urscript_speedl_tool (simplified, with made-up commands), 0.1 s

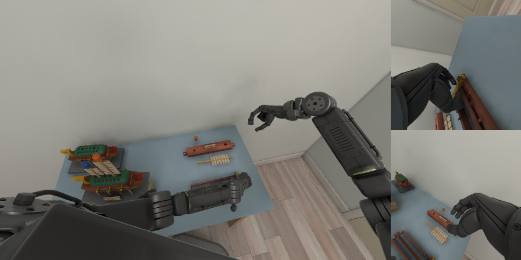R 220 463 380, -45 87 -21, -42 0 91, 22, tips 13 22 104, 20 57 106, 5 57 105, -8 33 56, -18 33 50. L 213 773 282, -11 86 49, -98 0 -21, 9, tips 15 -24 91, 15 -55 92, 5 -36 62, -8 -34 55, -18 -33 50. Base. Head 15 52. Camera 789, 0 79 61, 100 0 0

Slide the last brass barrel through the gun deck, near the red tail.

right: speedl(in_tool([0.000, 0.000, 0.000, 0.00, 0.00, 0.00]), a=5)
right: rq_move(186)
right: set_thumb([0.000, 0.000, 0.000])
right: set_index([0.000, 0.000, 0.000])
right: set_middle([0.000, 0.000, 0.000])
right: set_ring([0.000, 0.000, 0.000])
right: set_little([0.000, 0.000, 0.000])
left: speedl(in_tool([0.000, 0.000, 0.000, 0.00, 0.00, 0.00]), a=5)
left: rq_move(225)
left: set_thumb([0.000, 0.000, 0.000])
left: set_index([0.000, 0.000, 0.000])
left: set_middle([0.000, 0.000, 0.000])
left: set_ring([0.000, 0.000, 0.000])
left: set_little([0.000, 0.000, 0.000])
set_base([0.000, 0.000, 0.00])
set_head([0.00, 0.00])
